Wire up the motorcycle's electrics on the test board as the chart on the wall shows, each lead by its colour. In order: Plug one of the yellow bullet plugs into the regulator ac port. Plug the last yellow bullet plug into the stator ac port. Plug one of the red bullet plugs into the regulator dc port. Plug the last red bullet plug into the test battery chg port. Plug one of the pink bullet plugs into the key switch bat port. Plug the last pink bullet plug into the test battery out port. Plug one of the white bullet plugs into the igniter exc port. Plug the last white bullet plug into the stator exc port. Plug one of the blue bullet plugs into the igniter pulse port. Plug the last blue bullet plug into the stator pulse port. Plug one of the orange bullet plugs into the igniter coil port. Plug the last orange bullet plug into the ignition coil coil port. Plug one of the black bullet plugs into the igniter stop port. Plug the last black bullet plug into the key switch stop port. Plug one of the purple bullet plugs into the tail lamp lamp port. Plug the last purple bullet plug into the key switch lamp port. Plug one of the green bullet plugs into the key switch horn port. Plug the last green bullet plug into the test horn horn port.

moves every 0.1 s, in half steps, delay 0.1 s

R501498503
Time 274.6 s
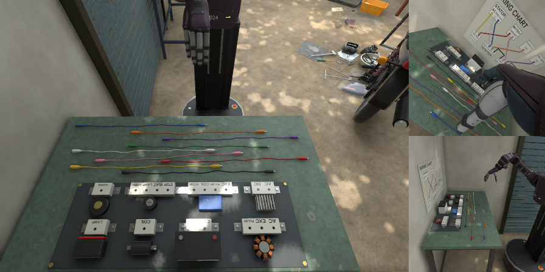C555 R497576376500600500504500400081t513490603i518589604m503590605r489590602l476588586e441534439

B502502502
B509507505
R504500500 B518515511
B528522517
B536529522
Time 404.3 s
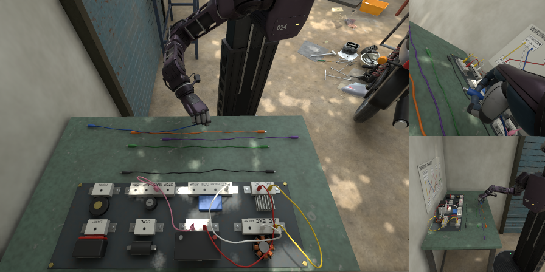C555 R498633353517591461560459431000t515529590i516546591m505537553r492534548l482535543e474610450

R515498420444446537500t503521486i504481485
R513500419444446537500r499501500
R514500418444446537500
R514500416444448537500t503519488i504482487
R516502412443448539500t503517490i504484489r500501499
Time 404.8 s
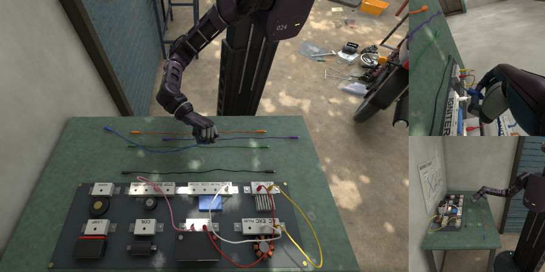C555 R501632332518569430592462487000t515529590i516546591m505538553r491535547l482535543e476616429

R517506408446448537500t503518489i504483488
R520516405451452533500t503520487i505481486e520476377
R522526408458460527500t503521486i505481485e522466382
R518530428474478518500e523470410
R516526452488492510500e522482442
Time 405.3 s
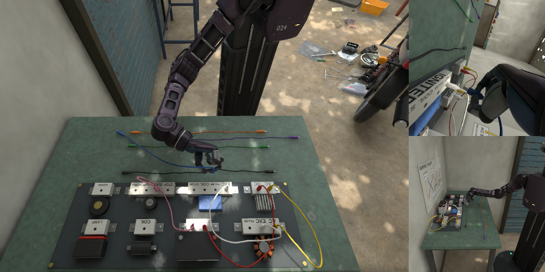C555 R506635309536542416593494537000t515529590i516546591m505538553r492536547l482535543e481613400

R510516478499500504500
hold
R502500501t502517490i504484489
Rt502513493i503488492m500501499r500501499l500501499
Rt501509496i502491495
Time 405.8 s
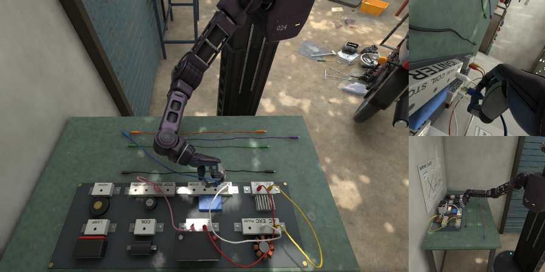C555 R508638303537539416591500540000t515529590i516546591m505538553r492536547l482535543e484611393

R501504503498500499500
R501514503496500499500l500500501
R499522502495500496500
R499524502493500495500t501510495m500499501r500499501
R501522503
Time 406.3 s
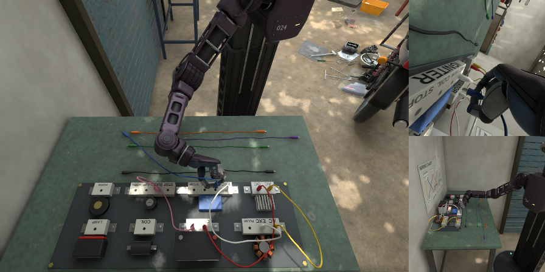C555 R507641303538537415591499540001t515529590i516547591m505539552r492537546l481536542e486612392

R501520503
R501516503
R502514501
R502512501
R500512500
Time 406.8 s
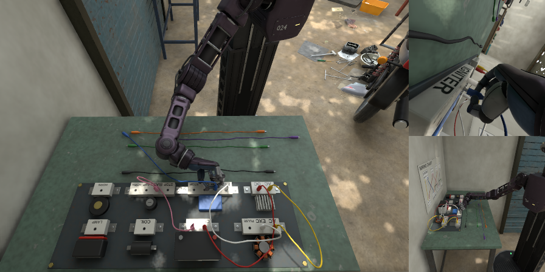C555 R507645303538535414591499540001t515529590i516547591m505538553r492536547l481536543e488613391

R499512502t501511494i502489493
Rt502513493i503487491
Rt503515492i503485490
Rt503517490i504483488
Rt503519489i504482487
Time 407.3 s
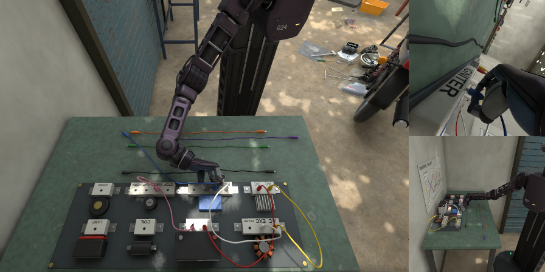C555 R507647303538534414591499540000t515529589i516547591m505538553r492536547l481536543e489613390

Rt504521487i505480485
R503508499e510504495
R503512499e521510491
R503514499e527514491
R502518501e524512492
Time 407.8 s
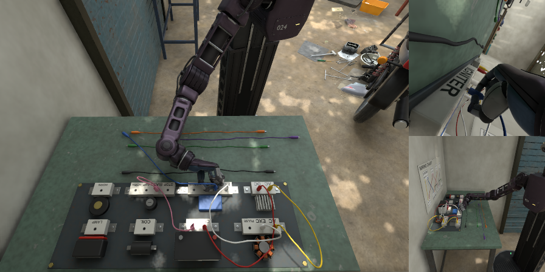C555 R507647303538534414591499540000t515530589i516547591m505538553r492536547l481536543e490614390

R504518501504502501500e518510496
R503518503
R502514501
hold
R502510501
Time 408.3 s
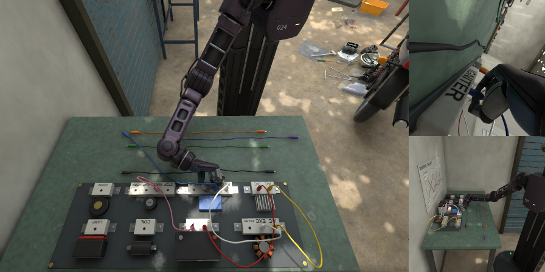C555 R507649303538535414592499540000t514530589i516547591m505538553r492536547l481536543e494616389

hold
hold
R502502501
R501494503500498500500
R501492503
hold
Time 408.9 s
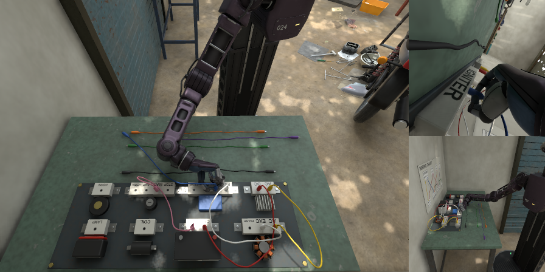C555 R507648303538535415592499540000t515530590i516547591m505538553r492536547l481536543e494616389

Rt503517490i504483488
Rt502512494i503487492m500501499r500501499l500500499
Rt502514492i503485490
R502498501t501508496i502492495m501500500r499500500l501500500
Rt500501500i500499500m500499501r500499501l500500501e492494499
R501500503t500498500i500502500
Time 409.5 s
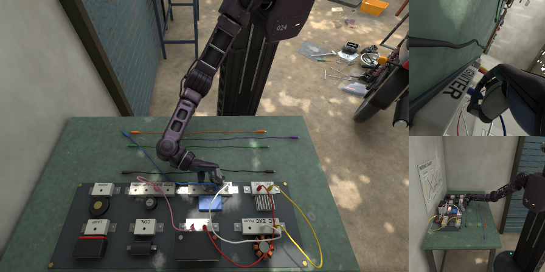C555 R507648303538535415591499540001t516529590i517547592m506538552r491536546l482536542e493616389

Rt500496500i498503499
R497496509t500494500i499507499m500500502r500500501l500500501e483496511
R492490521t499494500i498507499m500500505r500499504l501498504e471496527
R481476540502506501500t499498500i499505500m500499506r500499503l501499503e454502560
R467454560503518499500i500501500m500499506r500499505l501498504
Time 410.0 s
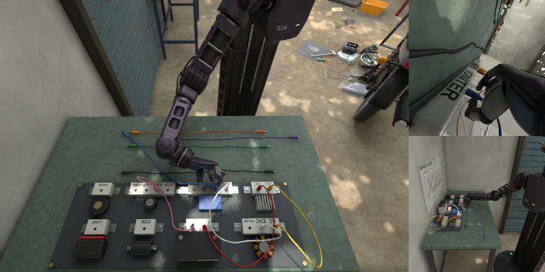C555 R506647305538535414592499540011t515522590i515555591m505537556r492535549l482534545e489615392

R450434571504536495500t499502501m500500505l500500502
R438422569507552494500m500500503r500500503
R425432564507566492500l500500501
R414452560507574492500m500500501r500500502l500500501
R404476558510578491500
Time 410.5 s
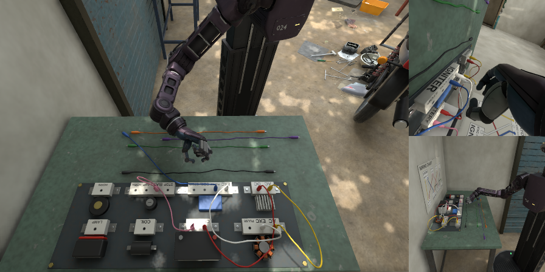C555 R491632320504540408600494502009t514524591i515555591m505536562r492535554l482534548e477616420

R401490555510580491500l500500501
R404496552509580493500r500499501l501499501
R407496549507580494500l501499501e527516559
R407496549507580494500e568560530
R405498548509582493500
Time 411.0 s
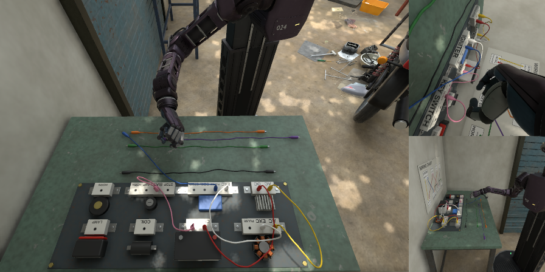C555 R465630334451548427579490440009t514524591i515555591m505537562r492534556l482533550e475614443

R403502549512584492500
R399506552512584492500
R401514555512582492500
R400522557512580492500
R400532557511578493500e548528422
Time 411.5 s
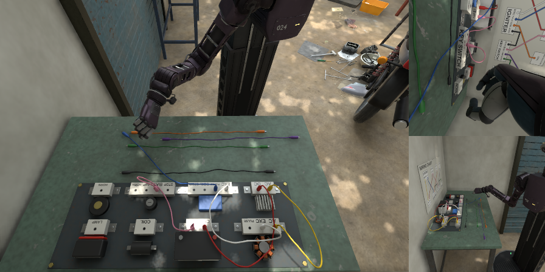C555 R440631348422557476524493403009t514524591i515555591m505537562r492534556l482533550e494630437

R402542555511572493500
R421542547508558495500
R442532536508542496500
R466520522505524498500
hold
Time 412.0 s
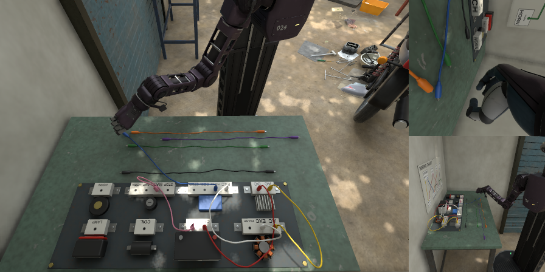C555 R421639360422561516479498402009t514524591i515555591m505537562r492534556l482533550e500633423

hold
hold
R504516501
R505532504500498500500
R506558507500496500500
R504572506500494500500
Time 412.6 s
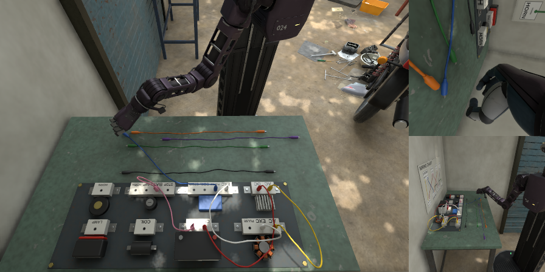C555 R419643362424561520474500403009t514524591i515555591m505537562r492534556l482533550e501633422

R505566504
R504548501
R503528499
R502520501
R502510501
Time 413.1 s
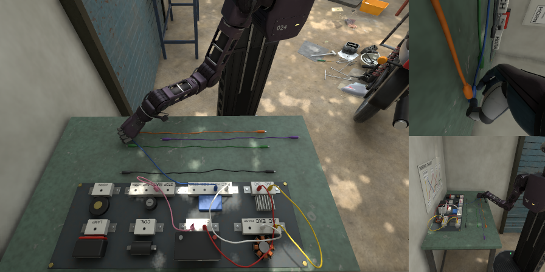C555 R420657363423561518477500403009t514524591i515555591m505537562r492534556l482533550e504635424

R502504501
Rt501499500i500500501
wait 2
Rt501504500i500496500
Ri500495500
hold
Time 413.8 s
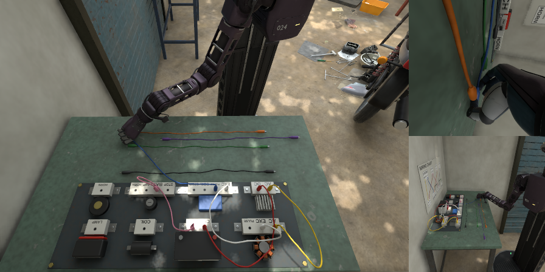C555 R420658362423561518477500403007t514525590i515554591m505537562r492534556l482533550e504635424

Rt501503500i501495500
Ri501495500
Rt501497500i501495500
Rt501502498i501496498r500500499
Rt502512493i503488492m500500498r500500498l500500498
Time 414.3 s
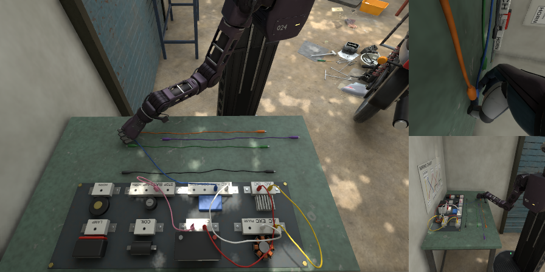C555 R420658362423561518477499403004t514527591i515550592m505537562r492534556l482533550e504635424

Rt503520488i504482486m500500497r500500497
Rt503521487i504482487
R502496501t504522486i505480486m500500497r500500498l501500498
R504484501r500500498
R505460498499502497500m500500497r500500498l501500498
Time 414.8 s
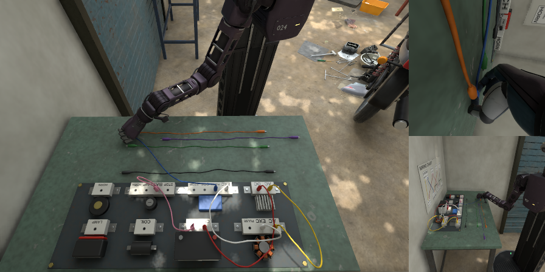C555 R420658363423562518477500403001t514528590i516548591m505537559r492533552l483533547e504635424

R510430495494504493500t503519488i504483488r500500498l500500498
R520404486490508488500t502514491i503487492m500500497r500500498e490492469
R532388476484510479500t501511494i502491495r500500498l500500498e491488445
R552390458480514473500t501513492i502489493m500500498r500500498e499486423
R573408442477516470500t502515490i503487491m500500498l500501499
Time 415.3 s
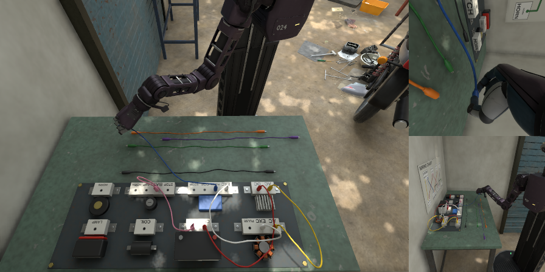C555 R425638359431571516472495404001t515528591i516548591m505537555r492533549l482533544e503634420

R591438427476518468500t502517489i502485489m500501498r500501499l500501499
R603466419475518465500t503519488i502483488e563486400
R606488416475518465500t504521486i504481486l500501499e597480389
R609494415473518462500r499501499e613470393
R609498415472518462500t503517490i503485490m500501499e605466413
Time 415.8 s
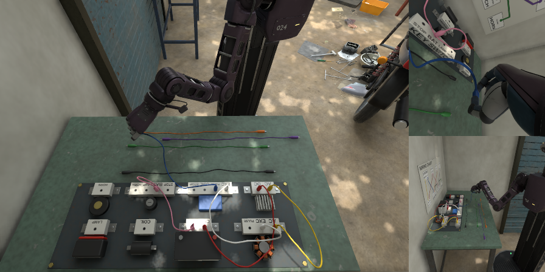C555 R448628341456589508455485412002t514528590i516548592m505538553r492534548l482534543e514630397

R608498416472518462500t502512493i502489493r499501499l500501499e593464434
R607500420471518464500r500501499
R607500418472520462500t502511494i502490494
R607500418472520462500t503513493i502488493r500501499
R608498416472518462500t503515491i502486491r500501500e547482488
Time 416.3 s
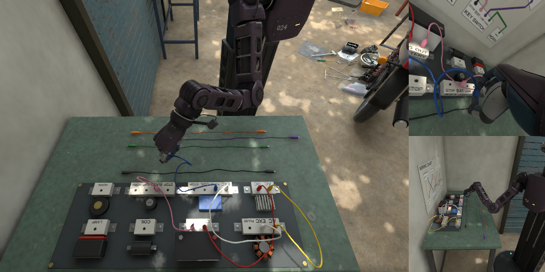C555 R475628320487599490436483425002t514529590i517548592m505539552r492535547l482535542e538622381

R607498418471518464500t503517489i502484489m500499501l500500501e519502507
R607502420471518464500t503520487i504483487e499514515
R607502420471518464500t504522486i505481486e501508509
R607502418473516464500t504522485i505480485e501502503
R610502417474516467500e503496497
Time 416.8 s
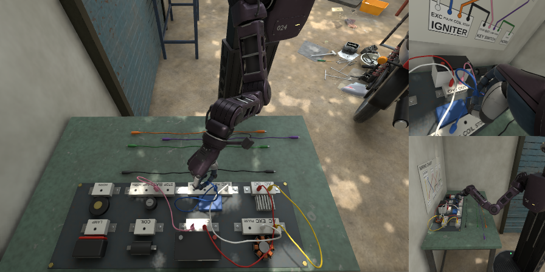C555 R502628298513593467421489439002t514528590i515548592m505538553r492536547l481536543e545620380

R610504417475514469500t504522484i505480484e503492491
R604520421478512473500e509488488
R591542427481510476500e498490489
R568556444485508482500e484496492
R535556468e471504498
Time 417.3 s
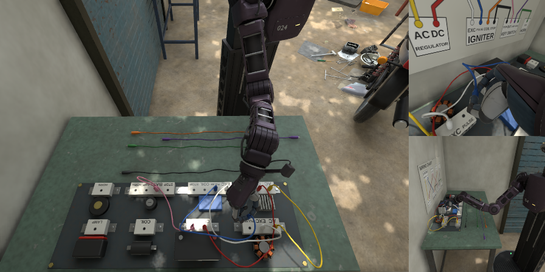C555 R527633278529581449414499450001t516528591i515548592m505538553r492536547l481536543e546618378

R512540490e474506501
R500520500
Rt502521485i504482486
Rt501517489i503485490m500501499l500500499
Rt500512493i502490494r500501499
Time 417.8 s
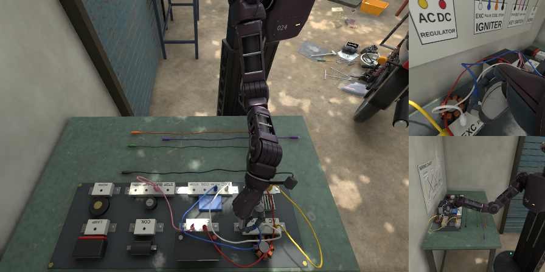C555 R530640275530579447413500451001t516529591i516548592m505538553r492536547l481536543e542618377

Rt500511493i502491494
hold
R500498504t501510494
hold
R500498504
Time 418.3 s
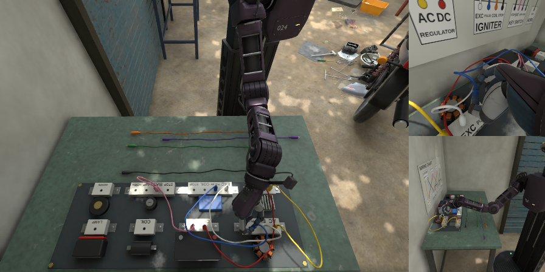C555 R530640275530579447413500451001t514529590i520547592m505539552r492537546l481536542e542618377

hold
hold
hold
hold
Rt504510495i498490494m500499501r500499501l501500501
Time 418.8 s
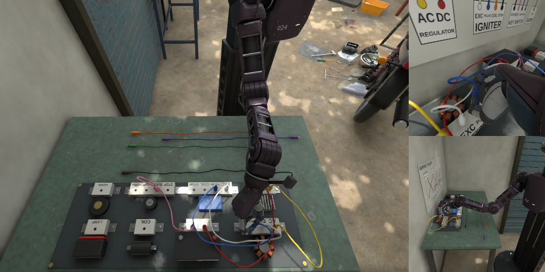C555 R530640275530579447413500451001t514529589i520547591m505539552r492537546l481536542e542618378

R501502503
R502510505e492506504
R504516508499500502500i501491495e488510508
R505518510500500504500e486510510
R504518508e486508508
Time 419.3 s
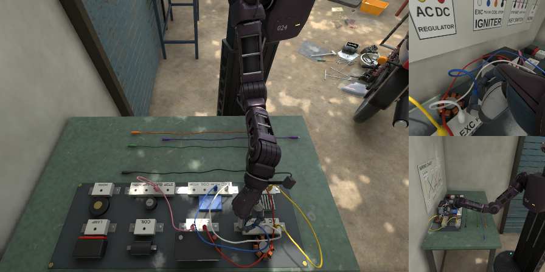C555 R530643276530579447413499451002t516528590i517548592m505538553r492536547l482536543e541619378

R504518506e485506505
R501516503e486506503
R501514503e487504501
R501510503e487502501
R499506502e485500501
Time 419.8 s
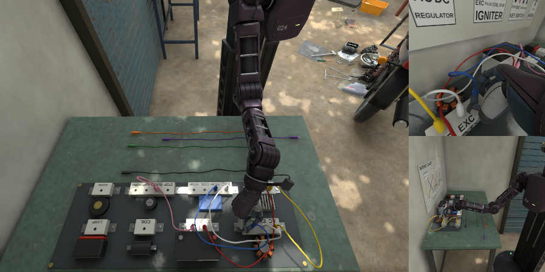C555 R530647276529580447413498451001t516529590i518548592m505538553r492536547l482536543e537621380

R499508502t502512494i500489494e484500498
R498508499t502514493i500487492e484500498
R500508500t502516491i502485490e487500500
Rt501518489i504483489
Rt501520487i504482486
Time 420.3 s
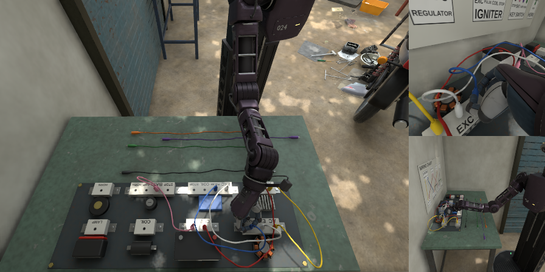C555 R529648276529579446413498451001t518529590i515548592m505538553r492536547l482536543e534621379

Rt501522485i505480484
hold
R501506503
R503510503
R503514503e492502504
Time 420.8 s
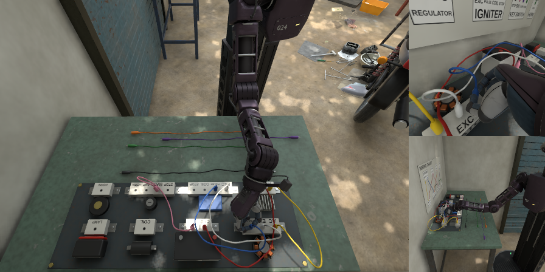C555 R529648276529579446413498451001t518529590i515548592m505538553r492536547l482536543e534621379

R505518504e489502502
R505522504e486502503
R505524504e489502502
R505526504e489502502
hold
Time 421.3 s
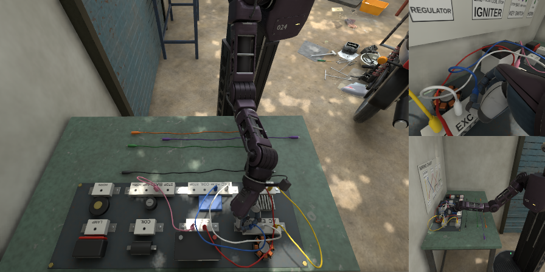C555 R529649277528579446413498451001t518529590i515549592m505538553r492536547l482536543e531621379

Rt499521486i505479484
hold
hold
R501504503
R501494503
R501492503
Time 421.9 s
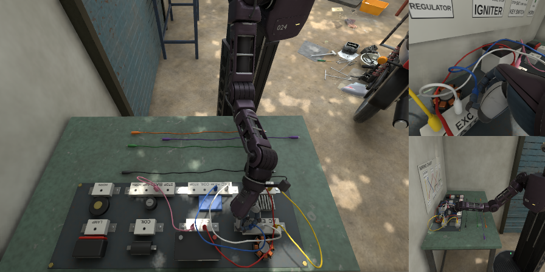C555 R529650277529579446413498451001t518529590i515548592m505538553r492536547l482536543e530621379

hold
Rt498517489i504482486m500500499r500500499
hold
Rt499518487i505480484
Rt500520485i505479482e486498497
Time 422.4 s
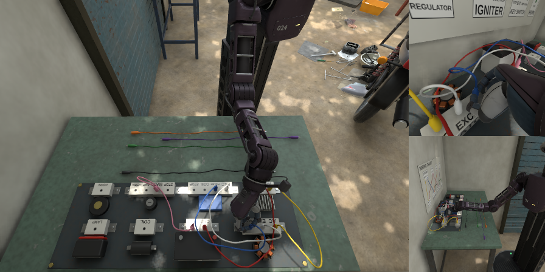C555 R530649277529580447413498451001t517530590i515549592m505538552r492536547l482535543e530621380

Rm500500501e463492495
Re446486491
Re440480488
R501496503e444478485
Re444472483
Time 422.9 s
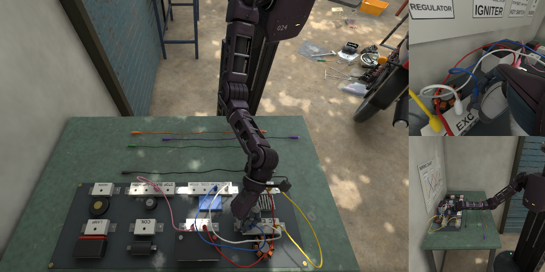C555 R530649276528580447413498451001t517530590i515549592m505538553r492536547l482535543e522619378

Re449468483
Re453464483
Re458462480
Re463460480
Re467458479
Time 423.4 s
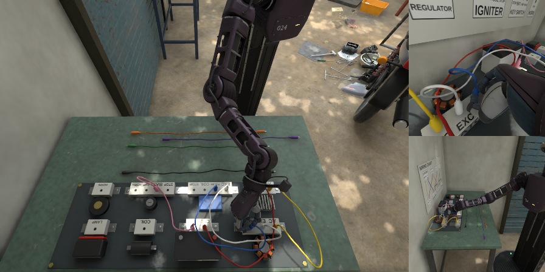C555 R530649276528580447413498451001t517530590i515549592m505538553r492536547l482535543e510611374

Re472458479
Re475456480
Re480456480
Re484454479
Rt499520486e491458479
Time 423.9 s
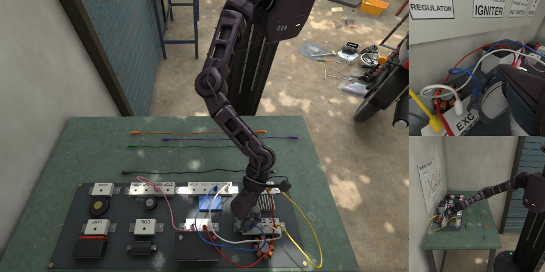C555 R530649276528580447413498451001t517530590i515549592m505538553r492536547l482535543e504601369

Re492456480
R500498504t499516490i504482487e496458482
Rt500506497i502493496e499470487
R499500504t501499500i500501500
R499500502502500501500t500497500i499503500
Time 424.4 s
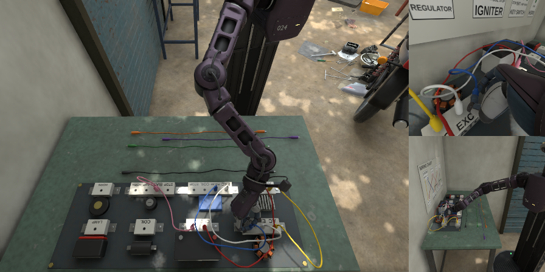C555 R530649276529580447413498451001t516530590i516549592m505538553r492536547l482535543e503591364

R499496504t500495500i499506500
R498486510t499494500i499507499m500499504r500499503l500498502
R494472521t498496500i499504499m500499506l500499502
R491446541500494500500m500499506r500498506l500498505
R496426563502486501500t499500500m500500505r500499503l500499503
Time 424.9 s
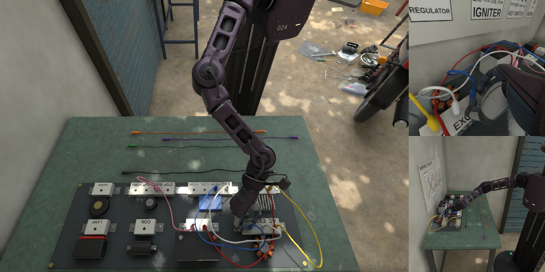C555 R529647278528580447413498451010t516523590i515556592m505537556r492535549l482534544e500590365

R516424583503474503500m500500504l501498503
R543438597504464506500t500501500r500500502l501499502
R566460604505456508500e452470527
R578478606505452508500e468474518
R582494605507448509500r500500502l500500501e481484512
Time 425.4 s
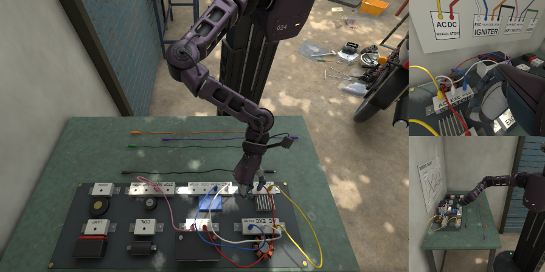C555 R535632298536582456426497433010t515524590i514556592m505536562r492534553l482532549e484582372

R585498604507446509500e486488508
R587500605507446509500
R585500604508446507500l500501501
R586504607508448507500
R584508606506450507500
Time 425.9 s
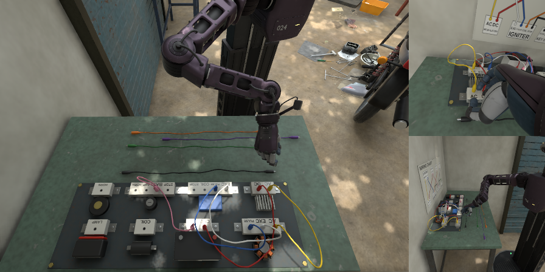C555 R555632324544587478461497408009t515524590i514556592m505536562r492534555l482532550e481579374

R582512605506454507500e530516481
R574516598506460507500e534516478
R557514577504472506500
R538510553503482503500
R518504526
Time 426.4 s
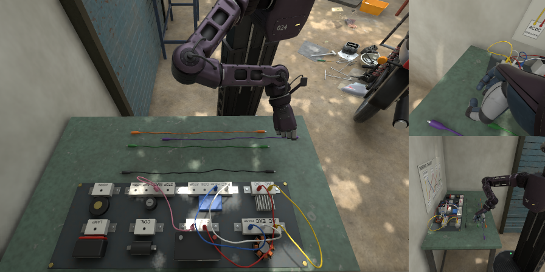C555 R573635348543590498496500400009t515524590i514556592m505536562r492534555l482533550e488584369

R507502511
R503500503
hold
hold
hold
hold
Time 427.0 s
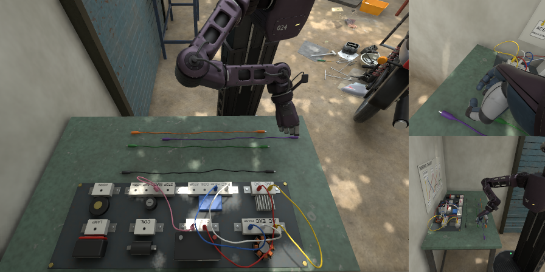C555 R575635351542591500499500400009t515524590i514556592m505536562r492534555l482533550e490585369

R503500499
hold
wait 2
B499499500
B495493500
R501500503 B486481500
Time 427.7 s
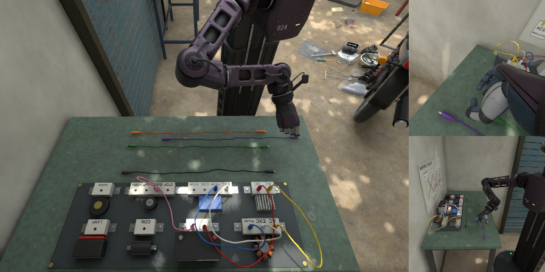C555 R575635351542591500499500400009t515524590i514556592m505536562r492534555l482533550e490585369

B476468500
B469459501
B467456501
B470460500
B477469500
